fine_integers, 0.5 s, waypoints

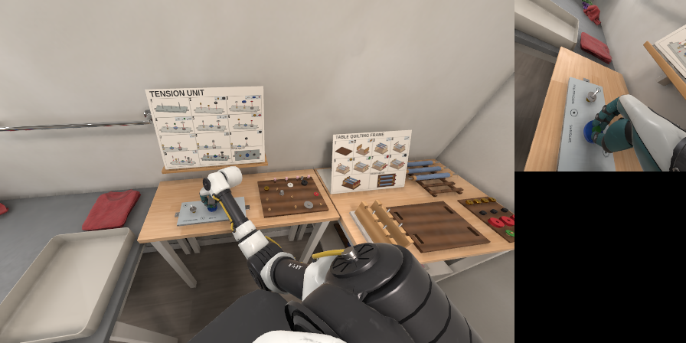R 563 -176 852, 0 0 -100, 84 54 0, 7, tips 15 35 125, 24 57 126, 6 58 125, -10 40 63, -21 39 57. Base. Head -37 41. Camera 69 -54 1483, 59 -45 -67, -60 -80 1
56326,-17647,85243,-15132,-27518,-41,737,1524,3534,12487,2385,5716,12578,596,5825,12545,-1024,4004,6314,-2117,3949,5688,0,0,0,-6417,7193

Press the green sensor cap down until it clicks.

56396,-17637,85586,-15132,-27523,-43,0,1645,5071,11971,2276,4909,12284,599,5142,12247,-1012,4112,5781,-2106,3973,5392,9,14,6,-6415,7193
